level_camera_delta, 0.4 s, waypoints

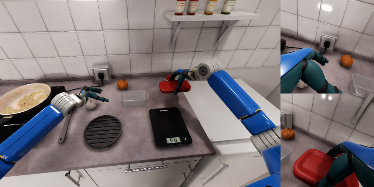R 186 429 567, -39 92 3, -8 -6 99, 96, tips 16 -13 123, 21 98 126, 4 97 126. L -205 454 512, 69 59 43, 56 -5 -83, 85, tips 15 3 124, 21 -96 127, 4 -98 126. Camera 543, 0 65 76, 100 0 0

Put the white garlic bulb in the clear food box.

R500500500500500500485t500525505i499488502m502483499 L443499478492467512497t500495501i500498500m500502500
